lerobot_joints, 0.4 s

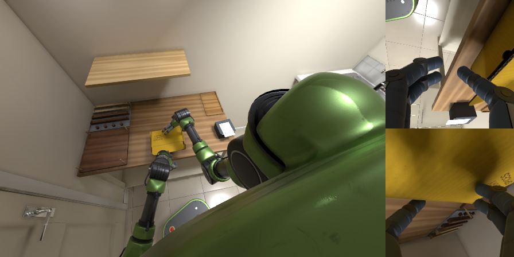R joints 10 10 86 0 -65 -108, 620 -231 99, 32 57 -76, -40 81 43, 66, tips 0 -42 146, 12 41 147, -12 41 146. L joints -49 -5 107 -18 -54 -136, 397 -129 126, 7 -32 -94, 96 -23 15, 20, tips 0 19 145, 12 -18 146, -12 -18 147. Torso joints 775. Base. Head -37 56. Camera 89 -44 919, 44 -34 -83, -61 -79 0
{"right_j1.pos": 10.2, "right_j2.pos": 9.8, "right_j3.pos": 85.7, "right_j4.pos": 0.4, "right_j5.pos": -64.8, "right_j6.pos": -108.3, "right_grip.pos": 52, "right_thumb_x.pos": 0.0, "right_thumb_y.pos": -42.2, "right_thumb_z.pos": 145.7, "right_index_x.pos": 11.5, "right_index_y.pos": 41.5, "right_index_z.pos": 146.6, "right_middle_x.pos": -11.5, "right_middle_y.pos": 40.7, "right_middle_z.pos": 146.2, "left_j1.pos": -48.6, "left_j2.pos": -4.8, "left_j3.pos": 107.2, "left_j4.pos": -17.6, "left_j5.pos": -53.9, "left_j6.pos": -135.7, "left_grip.pos": 15, "left_thumb_x.pos": 0.0, "left_thumb_y.pos": 18.8, "left_thumb_z.pos": 145.4, "left_index_x.pos": 11.5, "left_index_y.pos": -17.8, "left_index_z.pos": 146.4, "left_middle_x.pos": -11.5, "left_middle_y.pos": -17.9, "left_middle_z.pos": 146.6, "t1.pos": 775.2, "forward.pos": 0.0, "left.pos": 0.0, "turn_left.pos": 0.0, "pan.pos": -37.4, "tilt.pos": 56.3}

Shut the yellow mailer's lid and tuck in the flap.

{"right_j1.pos": 9.6, "right_j2.pos": 10.0, "right_j3.pos": 85.7, "right_j4.pos": -0.9, "right_j5.pos": -66.2, "right_j6.pos": -105.9, "right_grip.pos": 51, "right_thumb_x.pos": 0.0, "right_thumb_y.pos": -41.9, "right_thumb_z.pos": 145.7, "right_index_x.pos": 11.5, "right_index_y.pos": 38.1, "right_index_z.pos": 146.6, "right_middle_x.pos": -11.5, "right_middle_y.pos": 41.0, "right_middle_z.pos": 146.2, "left_j1.pos": -46.9, "left_j2.pos": -1.9, "left_j3.pos": 102.9, "left_j4.pos": -16.4, "left_j5.pos": -52.2, "left_j6.pos": -137.0, "left_grip.pos": 16, "left_thumb_x.pos": 0.0, "left_thumb_y.pos": 19.5, "left_thumb_z.pos": 145.4, "left_index_x.pos": 11.5, "left_index_y.pos": -17.4, "left_index_z.pos": 146.4, "left_middle_x.pos": -11.5, "left_middle_y.pos": -18.0, "left_middle_z.pos": 146.5, "t1.pos": 775.1, "forward.pos": 0.1, "left.pos": 0.0, "turn_left.pos": 0.0, "pan.pos": -37.3, "tilt.pos": 56.3}
